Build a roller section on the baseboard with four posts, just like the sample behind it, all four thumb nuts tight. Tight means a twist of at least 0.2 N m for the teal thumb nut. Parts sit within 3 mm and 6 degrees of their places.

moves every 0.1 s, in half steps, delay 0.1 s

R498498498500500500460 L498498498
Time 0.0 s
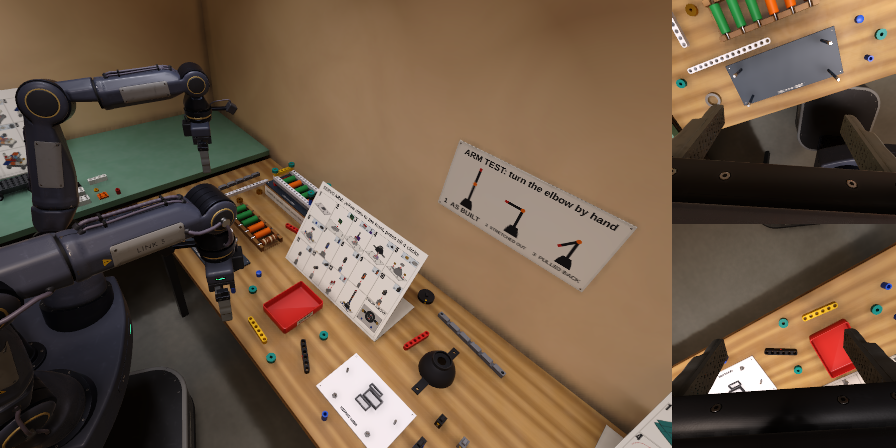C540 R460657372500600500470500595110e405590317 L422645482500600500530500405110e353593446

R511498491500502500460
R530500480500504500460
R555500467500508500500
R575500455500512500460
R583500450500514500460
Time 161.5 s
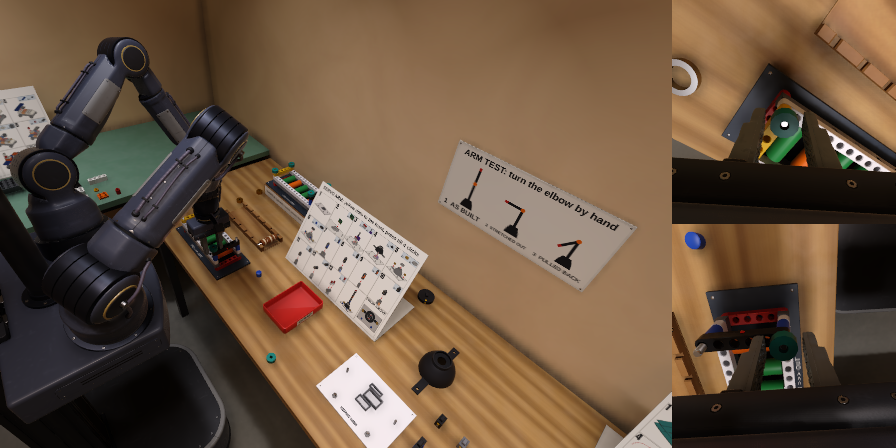C540 R428706452500600500432500427034e455586412 L405712507501600500598499479034e376581493

R500498498502398500500 L500498498500392500500
R500498498500402500500e533528490 L500498498500396500500
R500500498500400500500 L500498498500394500500
R500500498500400500500 L500498498500394500500e526500483
R498498496500400500500 L500498498500394500500
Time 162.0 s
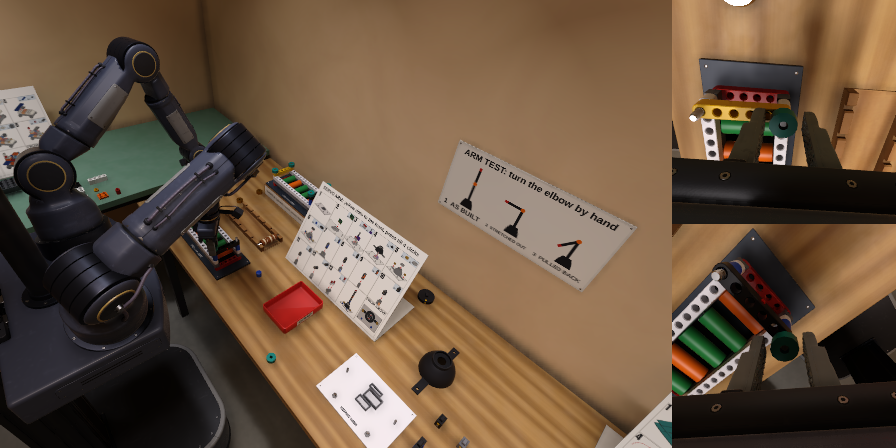C540 R428706452500600500521500402034e463592409 L405712507500600501568499573034e385580487

R498498498500400500500 L498498498500394500500
R500500498500400500500 L500498496500396500500
R502500498502400500500 L500500496500394500500
R500498498502400500500e519522492 L500498498500394500500
R498498496500400500500 L500498498500396500500
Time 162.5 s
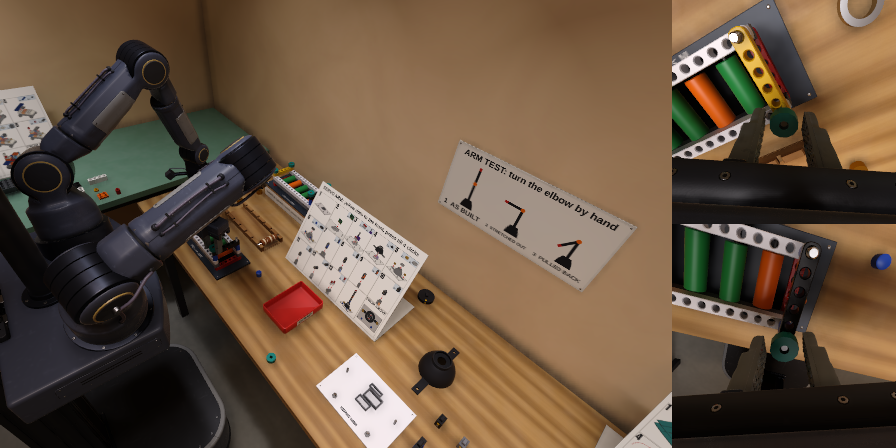C540 R428706452500600500592500461034e468597407 L405712507500600500474499597034e393580481

R498500498500398500500e521530491 L500498498500392500500
R500500500500400500500 L498500498500394500500e542516465
R500498498500406500466 L500500498500402500466e557524451
R500498498500442500500 L500498498500440500500
L502498498500480500500
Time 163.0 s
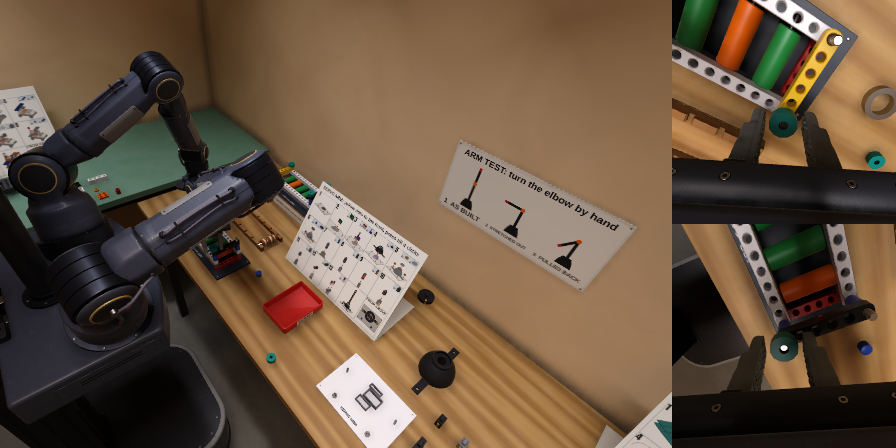C540 R428706452500600500588500548034e473603405 L405712507500600500406500535033e404583471

hold
L500498498
R498498498502500500500
hold
R500498498500500500500
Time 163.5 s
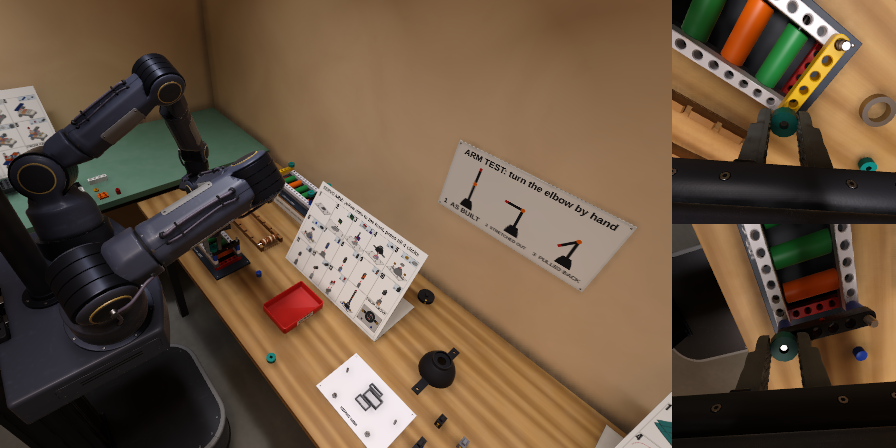C540 R428706452500600500586500551024e473604405 L405712507500600500405500531024e406584470

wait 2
R500500498500544500500e498500502 L500498498500546500500
R498500498500588500500 L500498498500590500500
R498500498500602500500 L500498500500606500500
R498500498500602500500e491488505 L500498500500608500500
R498500498500602500500 L500498500500606498500
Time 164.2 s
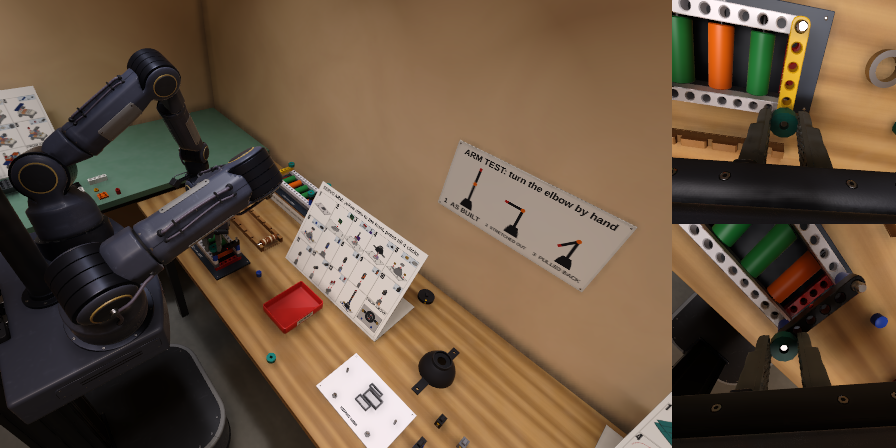C540 R428706452500600500600500501024e471601406 L405712507499600500435500576023e402582474

R498500498500604500500 L500498500500608498500
R498500498500604500500 L500498498500606498500
R498500498500602500500e489486505 L500498498500606498500
R498500498500602500500 L500498498500606498500
R498500498500602500500 L500498498500606498500
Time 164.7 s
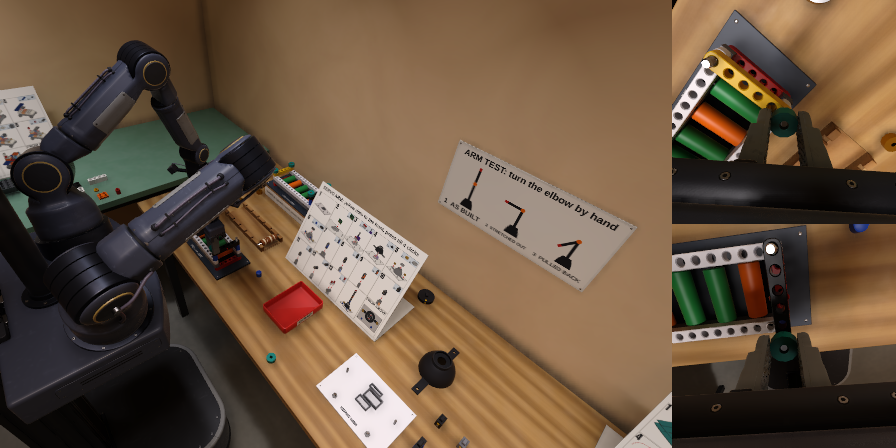C540 R428706452500600500557500418024e468597407 L405712507500600501531500595023e393580481

R498500498500600500500 L500498498500604498500
R498500498500602500500 L500498498500606500500
R498500498500604500500 L500498498500608500500
R498500498500604500500e479484507 L500498498500606500500
R498500498500602500500 L500498498500604500500
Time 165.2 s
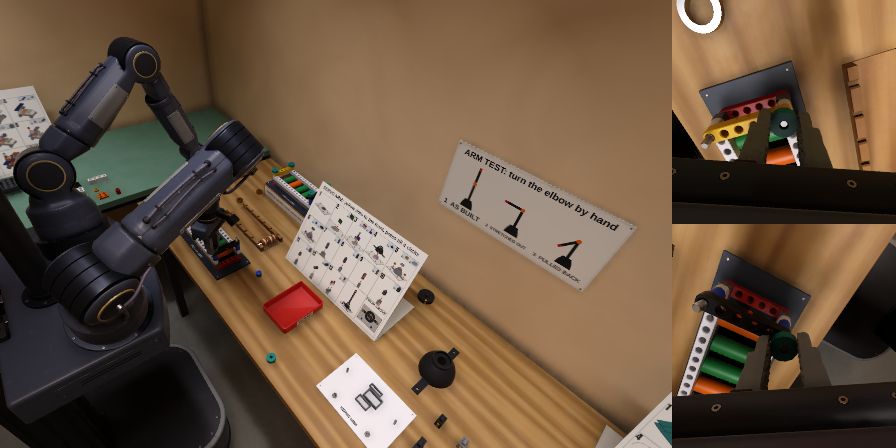C540 R428706452500600500463500407024e461590410 L405712507500600500597500523023e385580487

R498500498502602500500 L500498498500604500500
R498500498502604500500 L500498498500608500500
R498500498500602500500 L500498498500608500500
R498500498500604500500 L498498498500608500500
R498500498500604500500e469484512 L498498498500606500500e461514529
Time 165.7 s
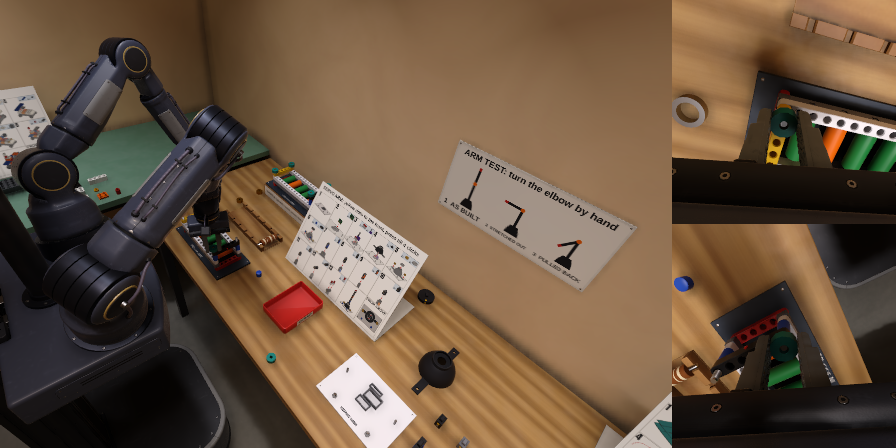C540 R428706452500600500403500478024e453585412 L405712507500600500571500430023e377581493

R498500498500602500500 L498498498500604500500
R498500498500602500500 L498498498500606500500
R500500498500600500500 L498498498500606500500
R500500498500602500500 L498498498500606500500
R500500498500604500500 L498498498500606500500
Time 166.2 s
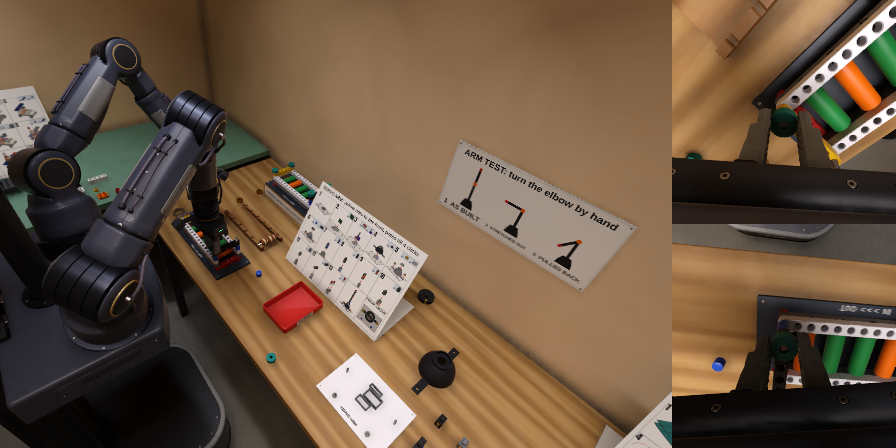C540 R428706452500600500427500569024e443580415 L405712507500600500477500403023e367585499

R500500498500604500500 L498498498500606500500
R500500498500602500500e465494508 L498498498500606500500
R500500498500600500500 L498498498500606500500
R498500498500600500500 L498498500500606500500
R498500498500604500500 L498498500500608500500
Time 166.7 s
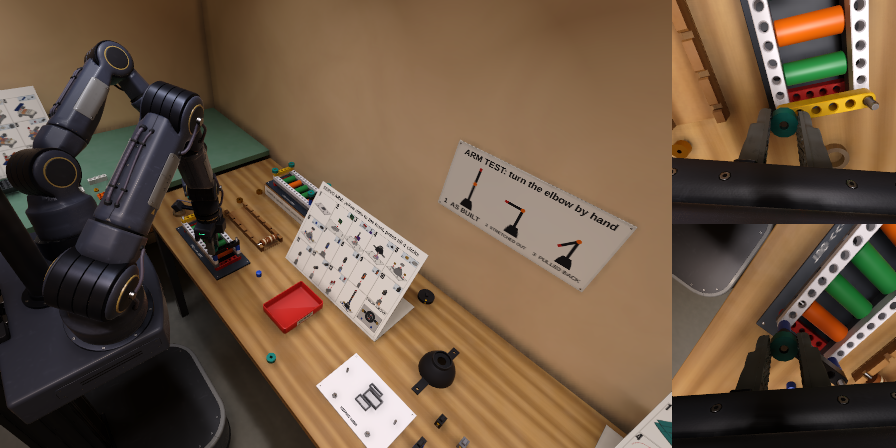C540 R428706452500600500516500599024e432577417 L405712507500600500405500468023e360589503

R498500498500602500500e465498508 L498498500500606500500
R498500498500604500500 L498498500500608500500
R498500498500604500500 L498498500500608500500
R498500496500602500500 L498498500500606500500
R498500496498600500500e433508512 L498498500500606500500e481520510
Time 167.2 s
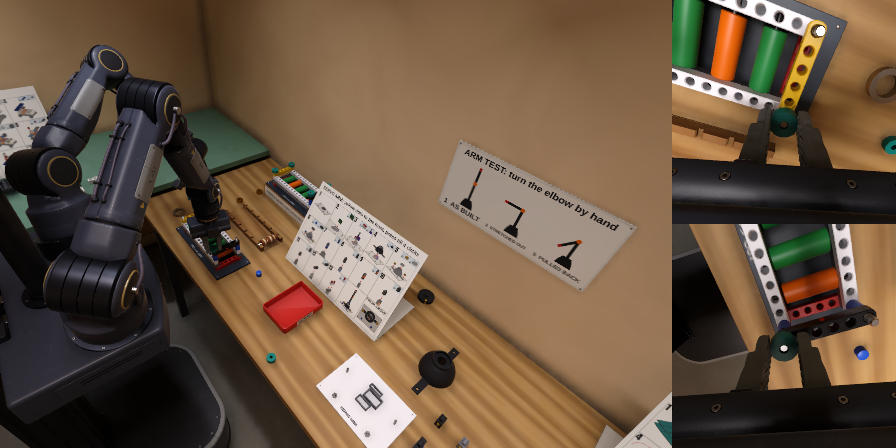C540 R428706452500600500592500540024e421577419 L405712507500600500423500564023e354594507

R498500496498594500500e415514514 L500498500500600500500
R498500498500560500500 L500498500502564500500
hold
R498500498500502500500 L500498500500502500500
hold
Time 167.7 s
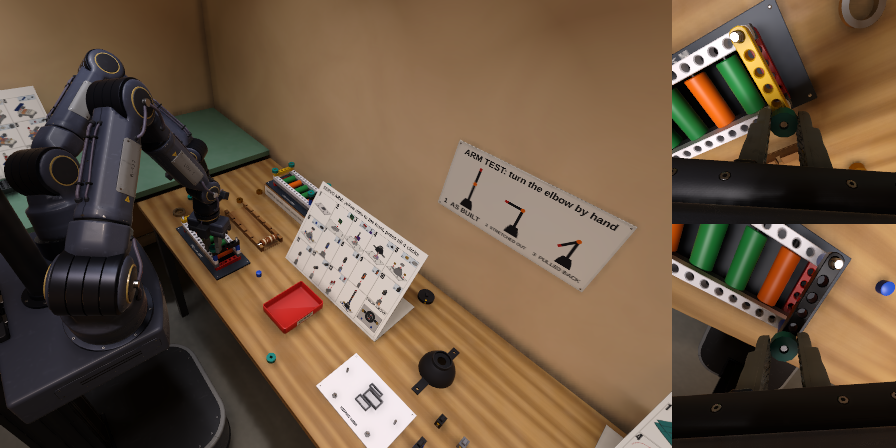C540 R428706452500600500597500476024e408578421 L405712507500600500482500598023e351597508

hold
R498500498500498500510 L500498500500498500511
hold
hold
hold
hold
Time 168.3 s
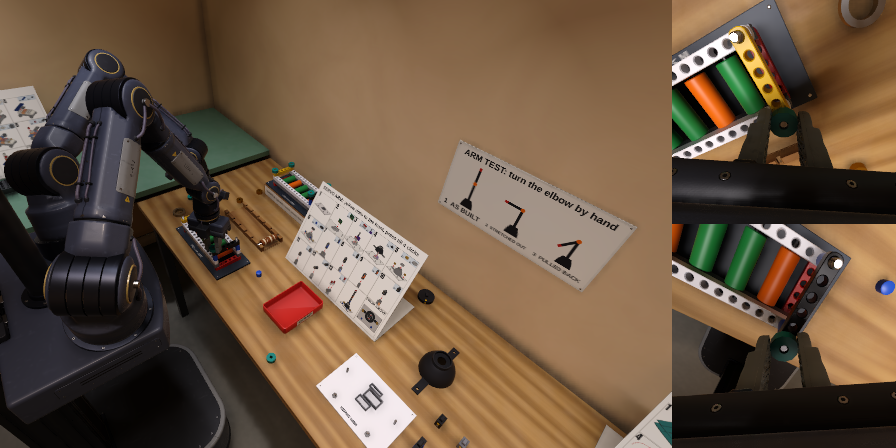C540 R428706452500600500597500476029e407578421 L405712507500600500482500598030e351597508

hold
R502498496500492500500e494502501 L499498494500492500500
R500498496500454500500e498500500 L500498496500456500500
R498498496500412500500 L500498496500418500500
R500498498500394500500 L500498498502400500500
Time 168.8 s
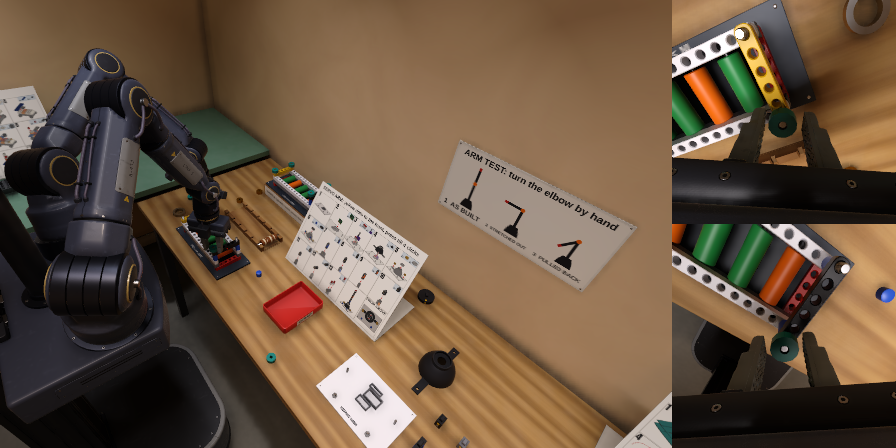C540 R428706452500600500600500491034e407579421 L405712507500600500468500595034e351597508

R502498498502390500500 L500498498500396500500
R500500498500388500500 L500498496500396500500e513490494
R500500498500388500500 L500498496500396500500
R500498498500390500500 L500498498500398500500
R500498496500392500500 L500498498500398500500
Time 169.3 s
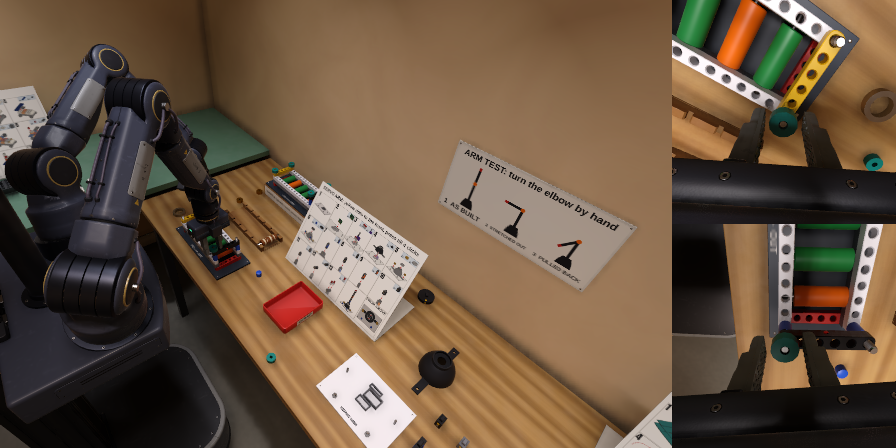C540 R428706452500600500558500581034e418577419 L405712507500600500404500528034e356592506

R500498498500392500500 L500498498500398502500
R500498498500392500500 L500498498500398502500
R500498498500392500500 L502498498500398500500
R500500496500390500500 L500498496500396500500
R500500498500392500500 L500498496500398500500
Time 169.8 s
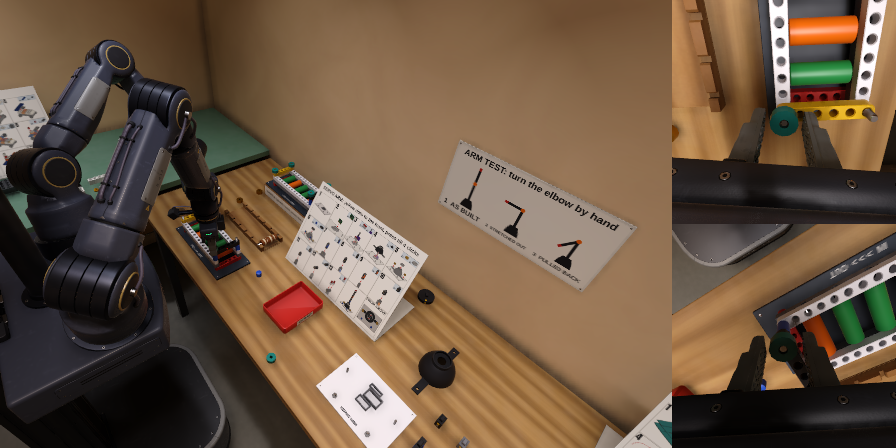C540 R428706452501600500459500591034e429577418 L405712507500600499423500436034e362588502

R500498498500392500500 L500498498500398500500e521490488
R500498498500392500500 L500498498500398500500
R500498498500392500500 L500498498500398500500
R500498498500392500500e553518490 L500498498500398500500
R500500498500392500500 L500498498500398500500
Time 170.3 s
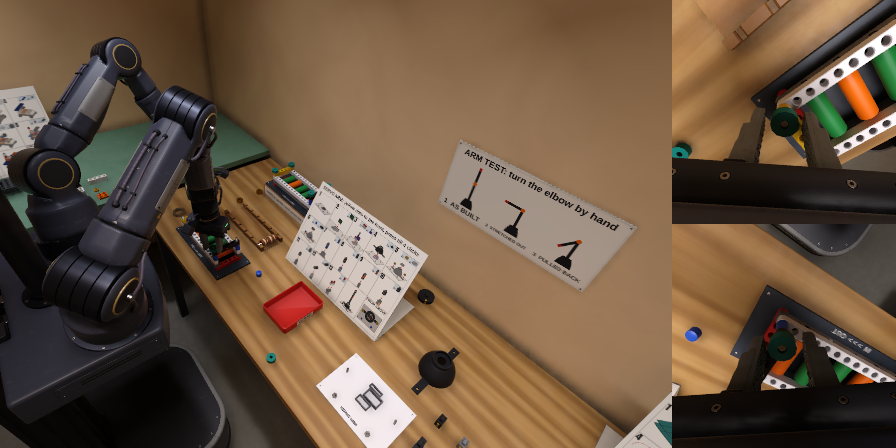C540 R428706452500600500401500511034e441579415 L405712507501600499510499400034e369584498

R500500498500392500500 L500500496500398500500
R500500496500390500500 L500500496500398500500
R500500496500392500500 L500498498500400500500
R500500498500392500500 L500496498500398500500
R500498498502390500500 L500498498500398500500
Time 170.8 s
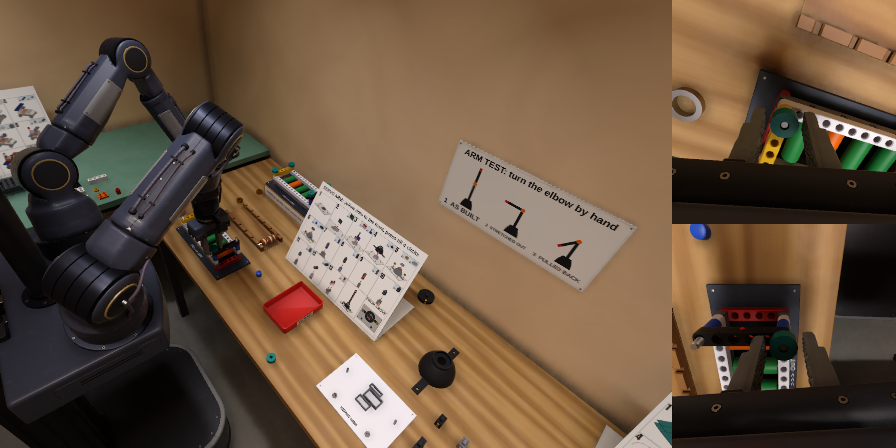C540 R428706452500600500440500420034e453585412 L405712507501600500588499452034e378581492

R500498498502390500500 L500498498500398500500
R500498498500390500500 L500498498500398500500
R500500498500392500500 L500498498498400500500
R500500496500390500500 L500498498500398500500
R500498498500394500500 L500498498500402500500e524502481
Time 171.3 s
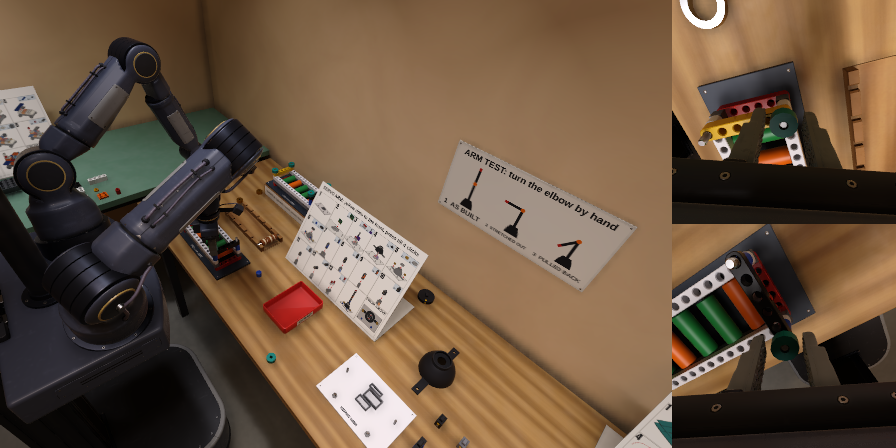C540 R428706452499600500540500408034e462591409 L405712507501600500588500547034e387580486

R500498498502392500500 L500500496500400500500
R498500498502400500466 L500500496500406500466
R498500498500438500500 L500498498500442500500
R500498498500478500500 L498498498500480500500
hold
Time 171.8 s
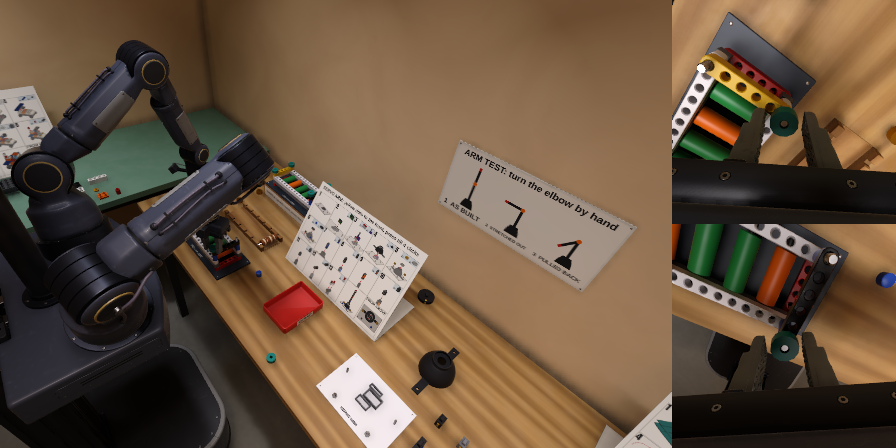C540 R428706452500600500596500472026e467596408 L405712507500600500525500597034e393580481

L500498498
hold
hold
hold
R498498498500544500500e496496502 L500498498500542500500
R498498498500590500500 L500498498500582500500
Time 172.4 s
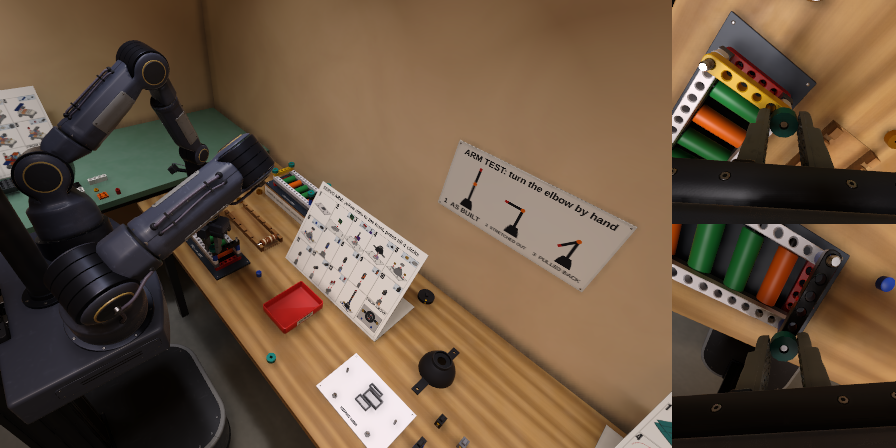C540 R428706452500600500595500469024e467596407 L405712507500600500528500596025e393580481

R498498498500606500500 L500498498500594500500
R498498498500606500500 L500498498500596500500
R498498498500606500500e481482506 L500498498500596500500
R498498498500606500500 L500498498500596498500
R498498498500608500500 L500498498500596498500
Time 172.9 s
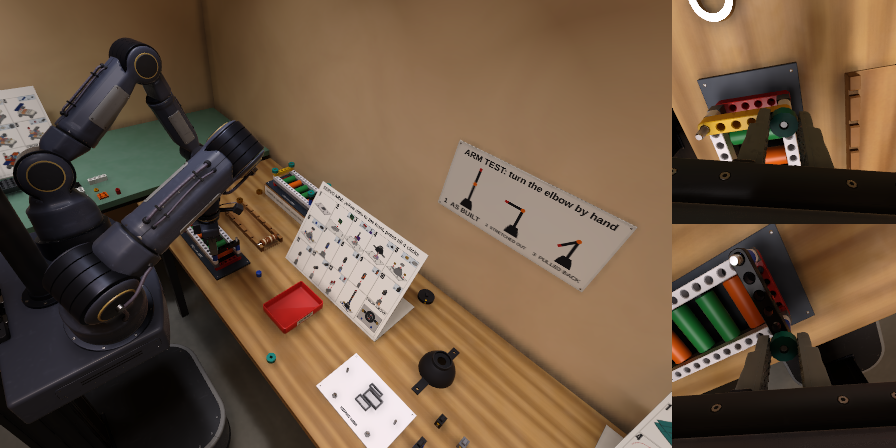C540 R428706452500600500525500403024e462591409 L405712507500600500593500536025e387580486

R498498498500606500500 L500498498500594498500e469504524
R500498498500608500500 L500498498500596498500
R500498498500604500500 L500498498500594498500
R500498498500608500500 L500498498500598498500e465510526
R500498498500606500500 L500498498500594498500
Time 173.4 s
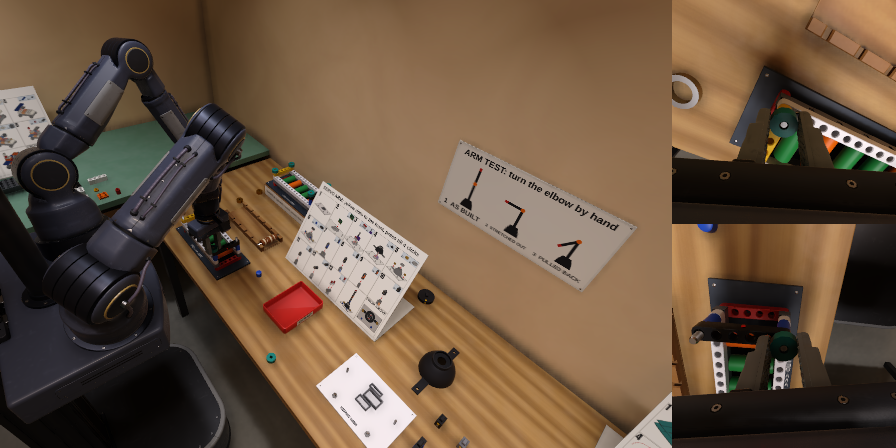C540 R428706452500600500431500427024e453585412 L405712507500600500586500448025e379581492

R500498498500608500500 L500498498500596498500
R500498498500606500500 L500498498500594498500
R498498498500606500500 L498498498500594498500
R498498498500606500500 L498498498500594498500
R498498498500608500500 L498498498500598500500
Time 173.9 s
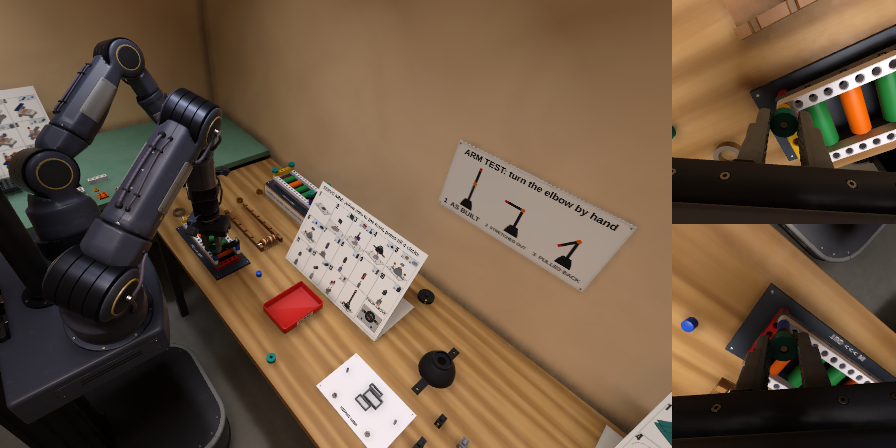C540 R428706452500600500402500521024e442580415 L405712507500600500511500401025e371584497

R498498498500604500500 L498498498500596500500
R498498498500606500500e467494508 L498498498500596500500
R498498498500606500500 L498498498500594500500
R498498498500606500500 L498498498500594500500e468520518
R498498498500606500500 L498498498500596500500
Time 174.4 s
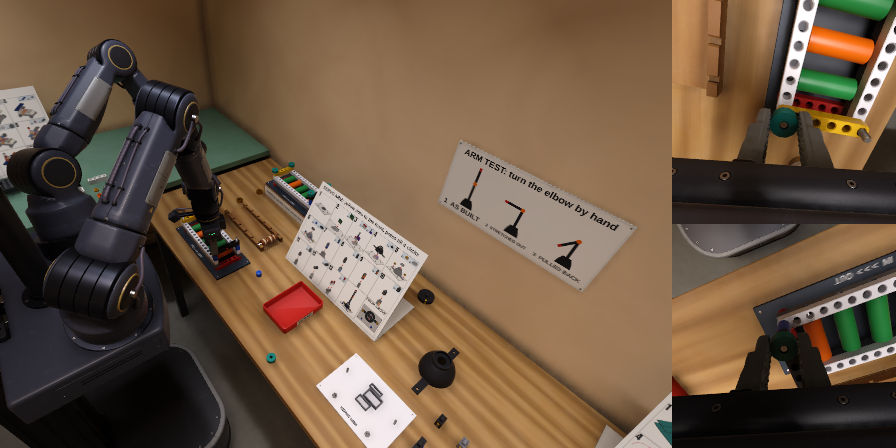C540 R428706452500600500467500594024e431577417 L405712507500600500428500431025e364587502

R498498498500604500500 L498498498500596500500
R498498498500606500500 L498498498500596500500
R498498498500606500500 L498498498500594500500
R498498498500608500500 L498498500500598500500
R498498498500604500500 L498498500500596500500
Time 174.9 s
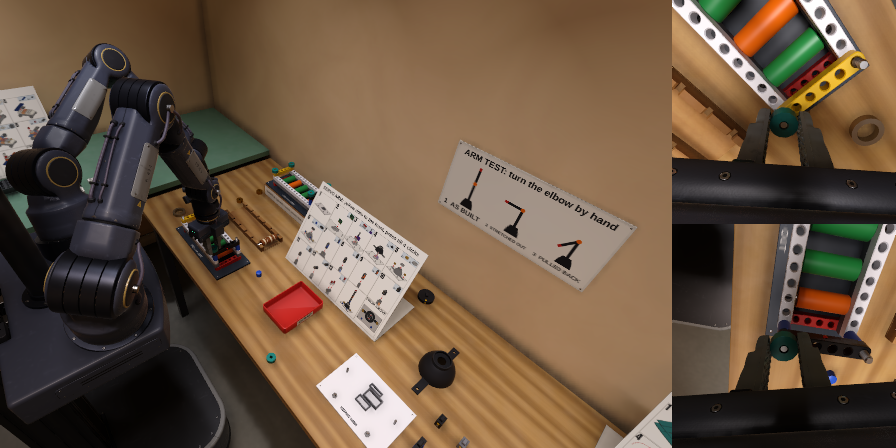C540 R428706452500600500563500578024e419577419 L405712507500600500401500516025e357592505

R498498498500598500500 L498498500500590500500
R498498498500564500500 L498498498500558500500
R498498498500524500500
hold
hold
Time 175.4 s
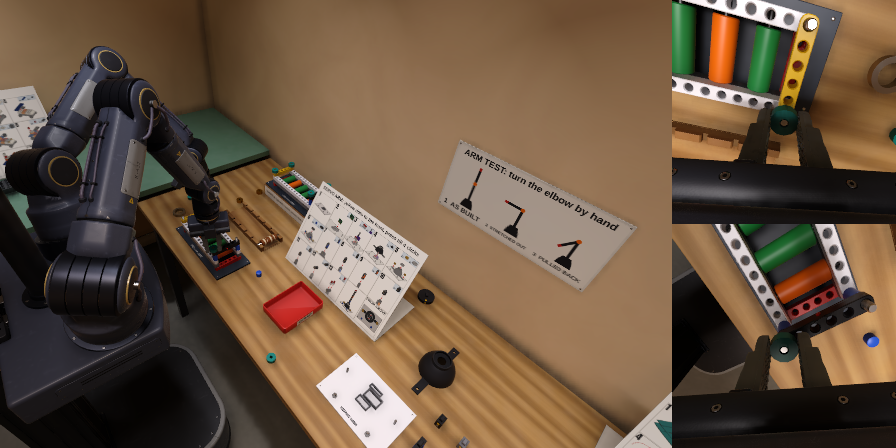C540 R428706452500600500595500532024e411578420 L406712507500600500423500563023e354595507

L496498496500540502500
L496498496500580502500
L496498496500596500500e481518510
L496498496500592500500
L496498498502560502500
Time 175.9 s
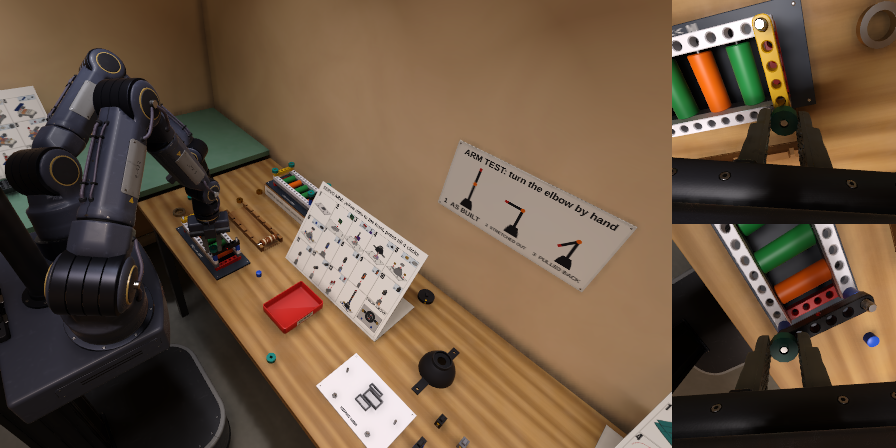C540 R428706452500600500595500532024e411578421 L406712507500600500466500594023e351597508

L496498498502526502500
hold
hold
R500498496500502502510 L498498498500502500511
hold
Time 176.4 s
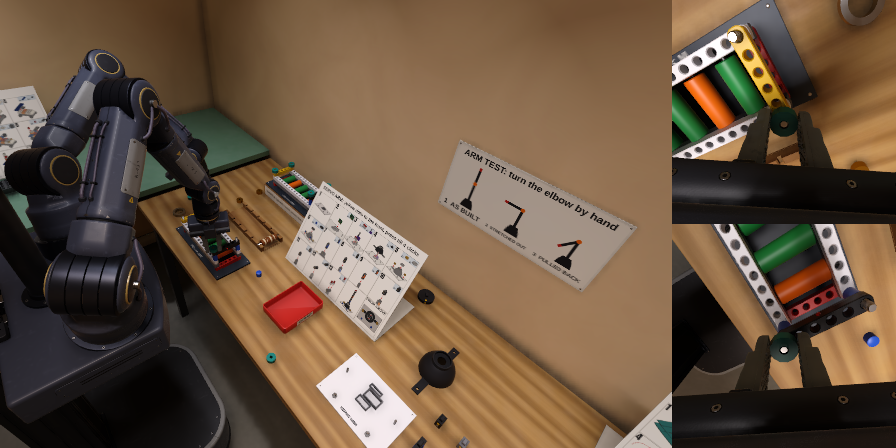C540 R428706452500600500595500532024e411578421 L405712507500600500484500599024e351597508

hold
R500498496500500500500
hold
hold
R500496498 L500496496
R500476498 L500476496500498500500
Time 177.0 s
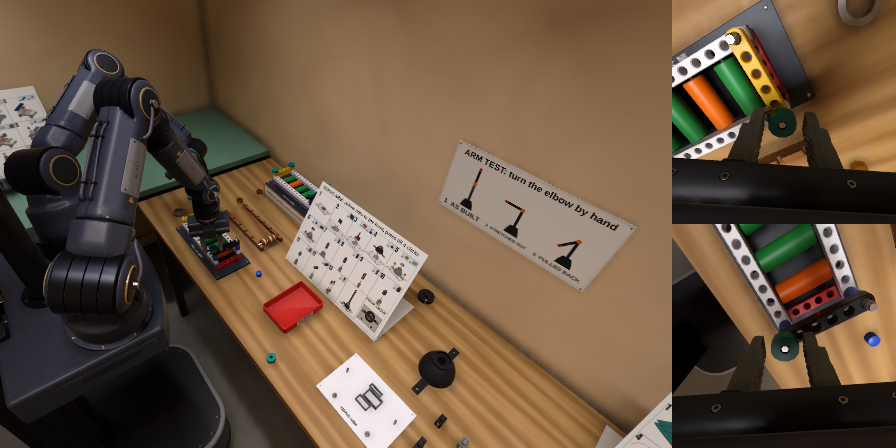C540 R428706452500600500595500531034e411578421 L405712507500600500484500599035e350597508

R503454494500498500506 L500454498500488500500
R518450478500486500500 L500450498500460500500
R534460462500474500500 L502462498500430500500
R543480455500468500500e555474469 L504472498500416500500
R545498450500466500500 L502478496500412500500
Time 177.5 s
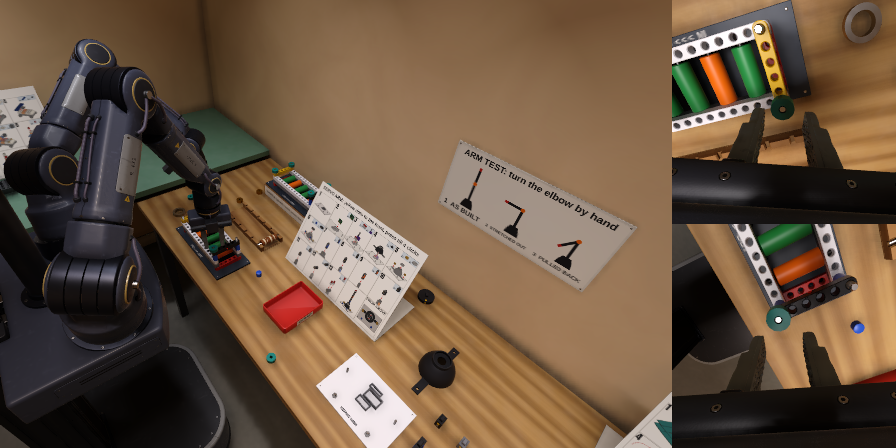C540 R432697448500600500591500541034e414570414 L405703507500600500456500590035e349590505

R546506448500464500500 L500482496500412500500e507482489
R546506448500462500500 L500484498500412500500
R548506448500462500500 L500484498498410500500
R546506448500464500500 L502486498498412500500
R548506446500464500500 L502486498500410502500
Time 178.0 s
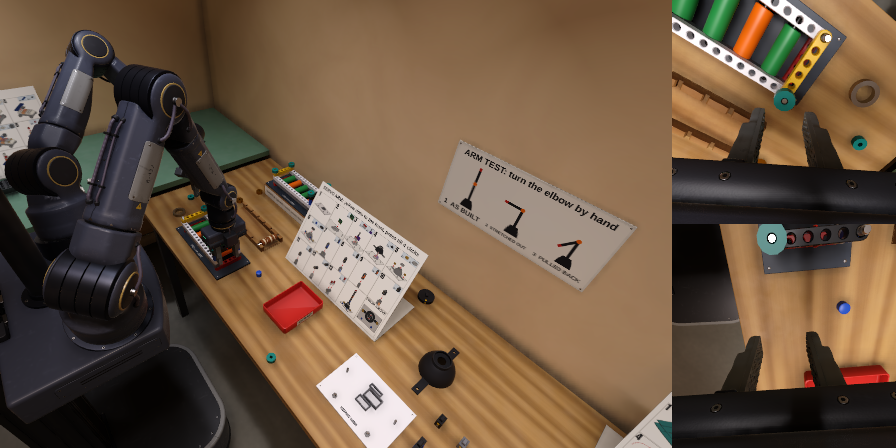C540 R444698435500600500572500570040e431567408 L405699507500600500404500527035e351583501

R546506448500464500500 L502488496500412502500
R548506448500464500500 L502488498500412500500
R546506448500464500500 L502488498500412500500
R547504450500464498500 L500490498500412500500
R546506448500464498500 L500490498502412500500
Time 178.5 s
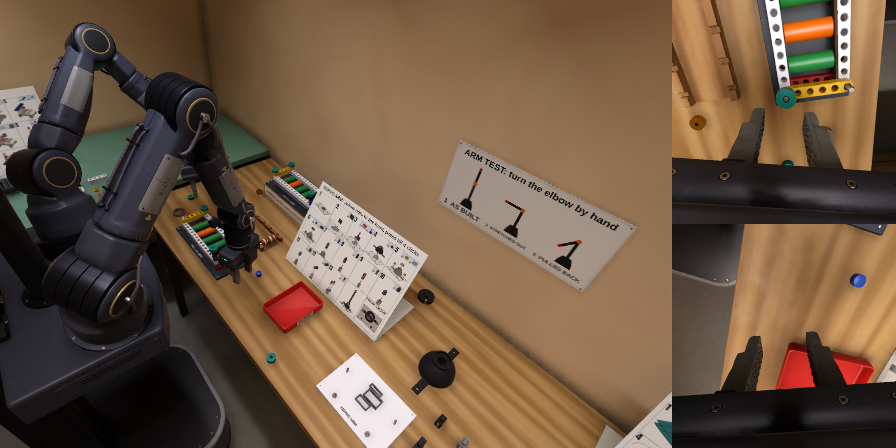C540 R458700421500600500543500590040e446567399 L406696507500600499416500445035e356578497

R546506448500464500500 L502490498500412500500
R546506448500464500500 L502488496500412500500
R547506450500464500500 L502488498500414500500e513488486
R547506450500464500500 L500490498500414500500
R546504448500464500500 L500492498500414502500
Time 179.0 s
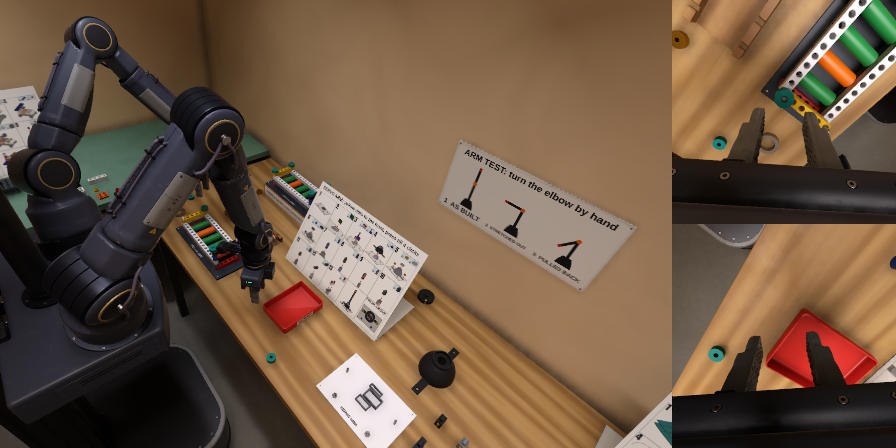C540 R471702407500600500509500600040e459568388 L407693507501600500485500401035e360573492

R546506448500464498500 L500490498500422500500
R548506448500464498500 L500492498500440500500
R546506448500464500500 L500496498500462500500
R546506448500464500500 L500498498500482500500
R548506448500462500500 L500498498500494500500
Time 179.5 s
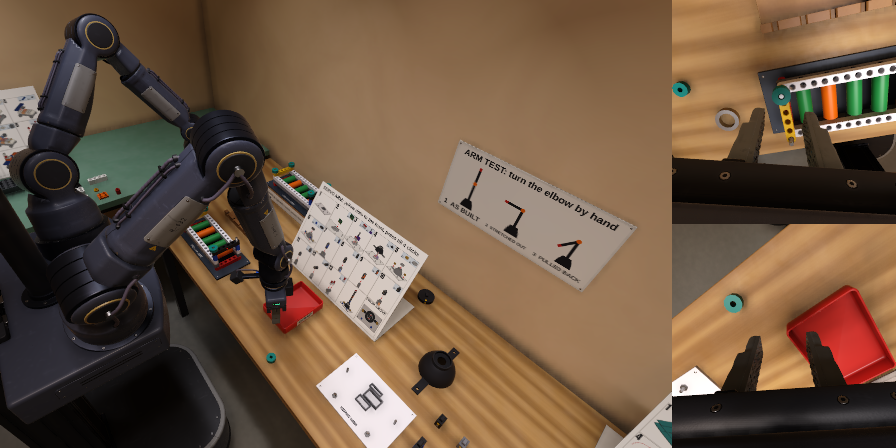C540 R484704393500600500475500597040e470571373 L407691507500600500546500411035e364570488

R547506450500462500500 L498498500
R546504448500464500500
R545504450500464500500
R545506450500464498500
R546506448500464498500
